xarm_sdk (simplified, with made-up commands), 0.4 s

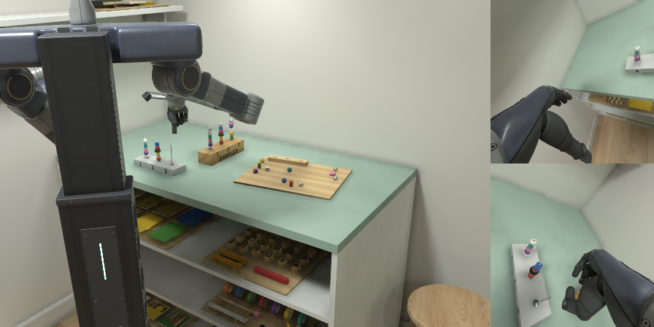R 577 -197 148, 4 0 -100, 100 -2 4, 10, tips 17 29 106, 18 64 108, 6 43 74, -10 40 66, -22 40 59. L 495 182 218, 0 0 -100, -100 0 0, 96, tips 15 12 123, 21 -106 124, 4 -106 125, -13 -107 122, -28 -104 102. Base. Camera -1185 -183 683, 92 -15 -36, -17 -99 -2
right.set_servo_cartesian([577.5, -197.3, 147.8, 177.6, -0.2, 89.0])
right.set_gripper_position(86)
right.move_thumb(17.5, 29.2, 106.5)
right.move_index(17.8, 64.5, 107.7)
right.move_middle(6.5, 43.3, 74.0)
right.move_ring(-10.0, 40.3, 66.1)
right.move_little(-21.7, 39.6, 59.3)
left.set_servo_cartesian([495.4, 181.9, 218.0, 179.9, 0.1, -90.0])
left.set_gripper_position(850)
left.move_thumb(15.0, 12.0, 123.1)
left.move_index(21.1, -105.7, 124.2)
left.move_middle(4.0, -106.2, 125.3)
left.move_ring(-12.5, -106.9, 121.5)
left.move_little(-28.1, -104.4, 102.2)
base.move(0.0, 0.0, 0.0)

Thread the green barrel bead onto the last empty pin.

right.set_servo_cartesian([552.8, -287.1, 161.3, 177.9, 0.2, 89.5])
right.move_thumb(17.5, 29.0, 106.6)
right.move_index(17.8, 64.8, 107.8)
right.move_middle(6.6, 43.4, 74.3)
right.move_ring(-10.0, 40.3, 66.6)
right.move_little(-21.5, 39.6, 59.3)
left.set_servo_cartesian([495.3, 181.8, 218.3, 179.9, 0.1, -90.0])
base.move(-0.1, 0.1, 0.0)
